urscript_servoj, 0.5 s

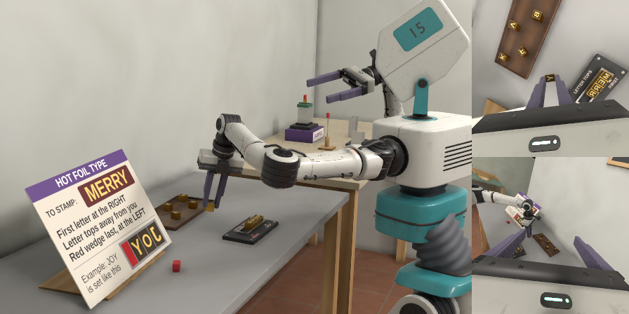R joints 77 18 -30 123 -109 76 11, 396 73 399, 38 90 -22, 91 -33 26, 128. L joints 108 83 -97 103 -93 86 -10, 458 477 85, 28 4 -96, -46 -87 -17, 25. Torso joints 275. Base. Camera -892 1556 644, 73 -64 -23, -66 -75 1
servoj([1.3523, 0.3077, -0.5161, 2.1452, -1.8971, 1.3309, 0.1852]) # right
rq_move(0) # right
servoj([1.8919, 1.4568, -1.6867, 1.7955, -1.6228, 1.5089, -0.1721]) # left
rq_move(205) # left
set_torso([0.275])
set_base([0.000, 0.000, 0.0000])

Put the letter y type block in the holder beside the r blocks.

servoj([1.3533, 0.3078, -0.5169, 2.1460, -1.8988, 1.3319, 0.1872]) # right
servoj([1.8692, 1.7071, -1.6357, 1.8861, -1.2769, 1.5883, -0.8706]) # left
rq_move(225) # left
set_base([0.000, 0.000, 0.0002])
